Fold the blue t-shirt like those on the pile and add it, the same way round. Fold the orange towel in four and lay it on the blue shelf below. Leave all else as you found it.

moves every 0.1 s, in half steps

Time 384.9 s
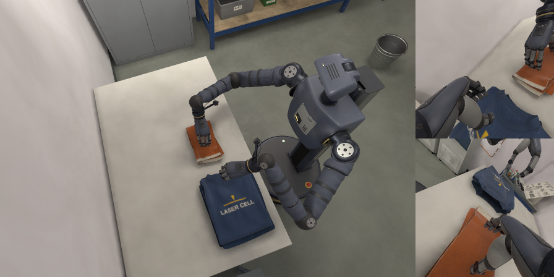C564 R483809405494600498533500406089t515494624i521599626m504599625r487600622l473598605e527784481 L515778342482598500598518503039t515480624i521426625m504426625r487426622l472423609e593776289

R483514511
R486516508
R491520505
R494520503
R496518501
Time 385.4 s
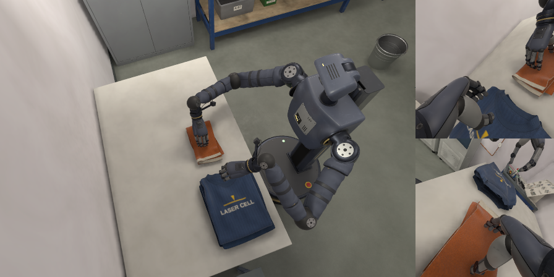C564 R480814406494600498533500406089t515494624i521599626m504599625r487600622l473598605e527785481 L515778342482598500598518503039t515480624i521426625m504426625r487426622l472423609e593776289

R499516501
R500510500
hold
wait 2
R500502500
R500504500
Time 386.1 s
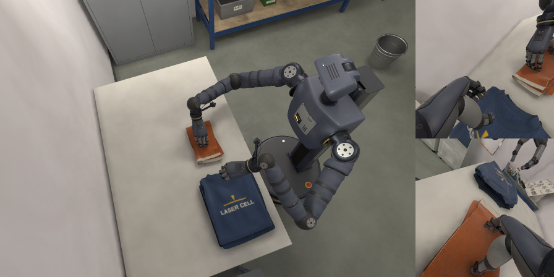C564 R480816406494600498533500406090t515494624i521599626m504599625r487600622l473598605e527786481 L515778342482598500598518503039t515480624i521426625m504426625r487426622l472423609e593776289

hold
R500504500
hold
R500504500i499500500
hold
R500504500
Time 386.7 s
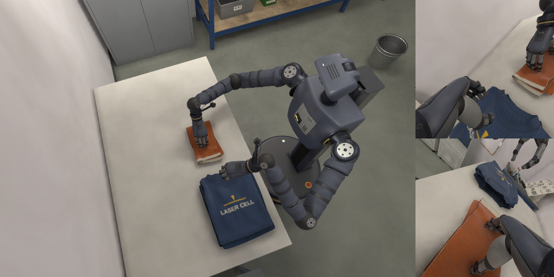C564 R480817406494600498534500406090t515494624i521599626m504599625r487600622l473598605e528786481 L515778342482598500598518503039t515480624i521426625m504426625r487426622l472423609e593776289

R500504500i500500499
R500504500
R500504500
Rt501501500
R500504500
Ri500500501
hold
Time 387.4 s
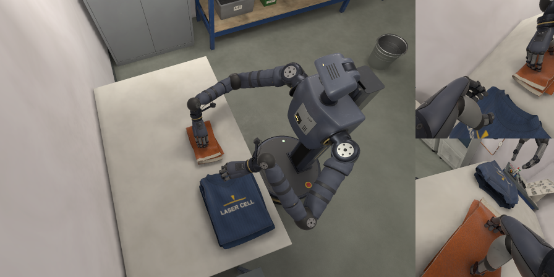C564 R480817406493600498533500406090t515494624i521600625m504599625r487600622l473598605e528786481 L515778342482598500598518503039t515480624i521426625m504426625r487426622l472423609e593776289

Ri500499501
R500504500500500500500
hold
hold
R500506500
Rt501501501
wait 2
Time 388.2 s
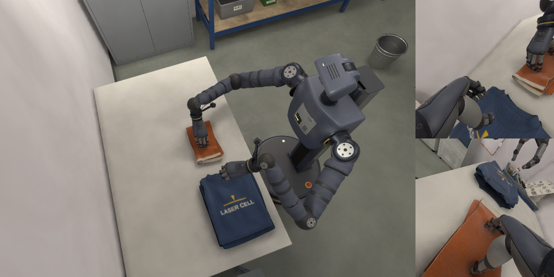C564 R480817406493600497534500406089t515494625i521599626m504599625r487600622l473598605e528786481 L515778342482598500598518503039t515480624i521426625m504426625r487426622l472423609e593776289

Ri500500499
Rt500502501i501500500m500499500r500494500l500497502
Rt500507501i500497501m500498500
Rt500509501i500496501m500497500
B499500500
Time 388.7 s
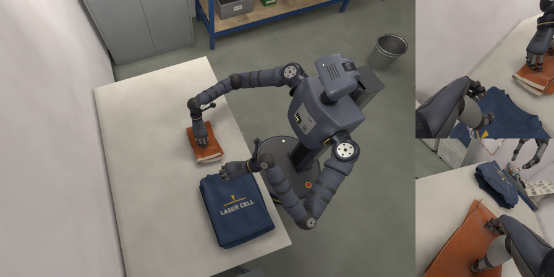C564 R480817406493600497534500406084t515499625i521598626m504598625r487594622l473595607e528786481 L515778342482598500598518503039t515480624i521426625m504426625r487426622l472423609e593776289

Rl500499500 B492500500
R499506501t501502500r500498500l500499501 B480500500
Rt501500500i500499500 B465500500
Rt502498500l500499501 B453500500
Rt502498500 B445500500
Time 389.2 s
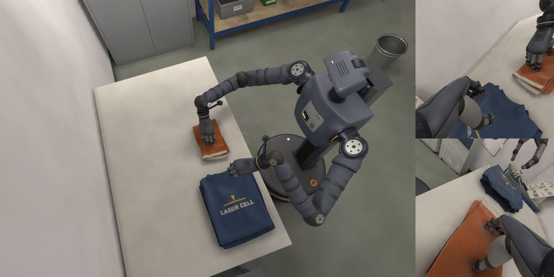C564 R492817411493600497534500406081t513500625i520596626m503596625r487593622l473594607e541786486 L528779346482598500598518503039t515480624i521426625m504426625r487426622l472423609e606776293

Rt502498500i501500500 B442500500
B442500500
B446500500
Rt502500500 B454500500
Rt502500500 B465500500
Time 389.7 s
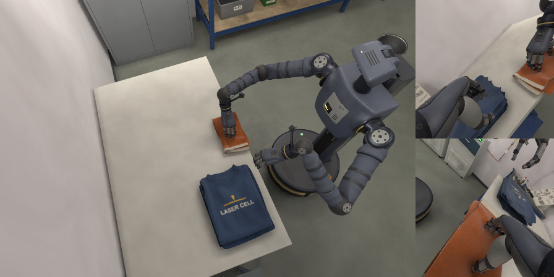C564 R521817422493600497534500406084t513497625i521597626m504596625r487592622l473593608e569786496 L557778357482598500598518503039t515480624i521426625m504426625r487426622l472423609e634776304

B479500500
R496508498t502500500i500501500 L493504498500500497500
hold
hold
hold
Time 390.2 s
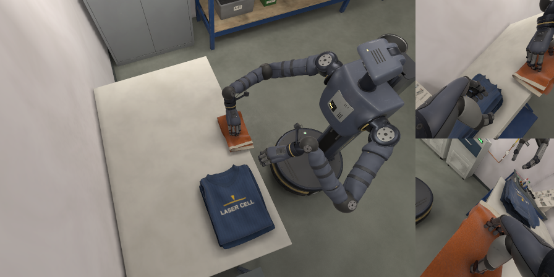C564 R526817423494600497534500406086t516496625i521597626m504596625r487592622l473593608e574786498 L561778359483598500598517503039t515480624i521426625m504426625r487426622l472423609e638775306

L503500500
hold
hold
hold
hold
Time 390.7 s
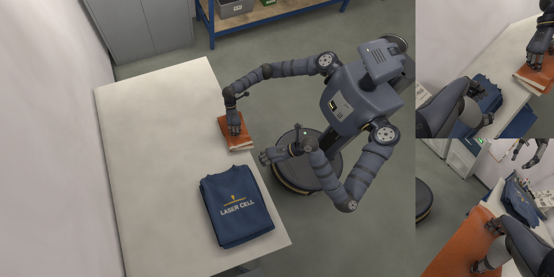C564 R526817424493600497534500406086t515496625i521597626m504596625r487592622l473593608e574786498 L561778359483598500598517503039t515480624i521426625m504426625r487426622l472423609e639775306

R500500500 L507508510500500506500t500502500i500499500m500499500r500498500l500499500
L514518520501498513500t500503500i500497500m500497500r500497500l500497500
L519524526502498517500
L523526530502496517500t501504500i500497500m500497500r500497500l500497500
L525530535502496520500i500498500r500497500
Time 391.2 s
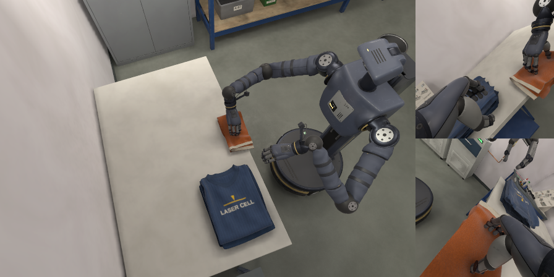C564 R526817423493600497534500406086t515496625i521597626m504596625r487592622l473593608e574786498 L566784365470595501595530506047t515484624i521422625m504422625r487422622l472420609e643781306

L525534537502496523500t500504500i500497500m500497500r500497500l500497500
L523536539502496526500t500503500i500497500m500497500r500497500l500497500
L522536540504496527500t500503500i500497500m500497500r500497500l500497500
L520540542505496528500t500503500i500496500m500497500r500496500l500497500
L516542543504496530500t500503500m500497500l500497500
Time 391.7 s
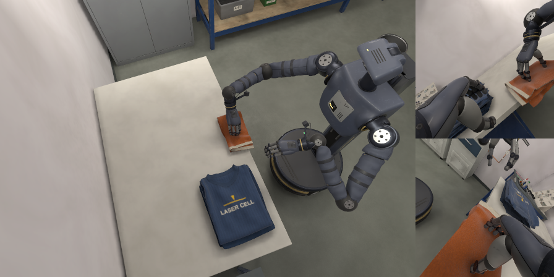C564 R526817423493600497534500406086t515496625i521597626m504596625r487592622l473593608e574786498 L571793377446584502584553511056t515489624i521417626m503418625r487417622l472415609e650796310

L510542543502496531500t500504500i500496500m501496500r500496500l501497500
L505544543502496531500i500497500l501497500e533554535
L498544541499496531500t500504500i500496500m500496500r500496500l500497499
L492544538498496532500t500504500i500497500m500496500l500497499
L489544538498496532500t500504500i500496500m500496500r500496500l500497499
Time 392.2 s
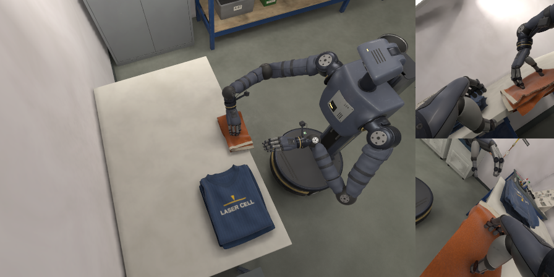C564 R526817423493600497534500406086t515496625i521597626m504596625r487592622l473593608e574786498 L570805388424565499564575514067t515494624i521412626m504412625r487411622l473411609e659811321

L489544538495498532500t500504500i500496500m500496500r500496500l500495498
L486544538495498532500t500503500e510528537
L485542536494498531500t500504500i500497500m500497500r500497500l499496498
L484540535494498531500
L482540534494498528500t500503500i500497500m500497500r500497500l499494498
